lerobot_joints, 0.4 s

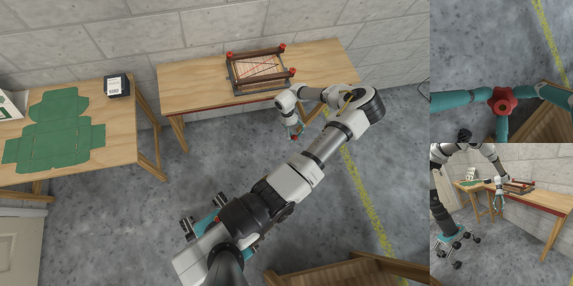R joints -15 109 -30 91 -84 67 -2, 209 -656 739, -45 -21 -87, -89 3 46, 30, tips 0 -19 198, 18 12 198, -20 12 199. Torso joints 289. Base. Head -34 69. Camera 96 -44 1788, 30 -20 -93, -56 -83 0
{"j1.pos": -15.1, "j2.pos": 108.6, "j3.pos": -30.4, "j4.pos": 91.0, "j5.pos": -84.0, "j6.pos": 67.0, "j7.pos": -2.0, "grip.pos": 17, "thumb_x.pos": 0.0, "thumb_y.pos": -18.7, "thumb_z.pos": 197.8, "index_x.pos": 18.1, "index_y.pos": 11.7, "index_z.pos": 198.3, "middle_x.pos": -19.7, "middle_y.pos": 12.4, "middle_z.pos": 198.6, "t1.pos": 289.1, "forward.pos": 0.0, "left.pos": 0.0, "turn_left.pos": 0.0, "pan.pos": -34.3, "tilt.pos": 68.8}

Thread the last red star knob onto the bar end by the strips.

{"j1.pos": -9.9, "j2.pos": 123.8, "j3.pos": -32.5, "j4.pos": 93.9, "j5.pos": -71.4, "j6.pos": 78.6, "j7.pos": -3.2, "grip.pos": 27, "thumb_x.pos": -1.0, "thumb_y.pos": 14.8, "thumb_z.pos": 184.8, "index_x.pos": -33.0, "index_y.pos": -14.3, "index_z.pos": 169.2, "middle_x.pos": 34.9, "middle_y.pos": -17.5, "middle_z.pos": 163.8, "t1.pos": 289.3, "forward.pos": 0.0, "left.pos": 0.0, "turn_left.pos": 0.0, "pan.pos": -34.3, "tilt.pos": 68.8}
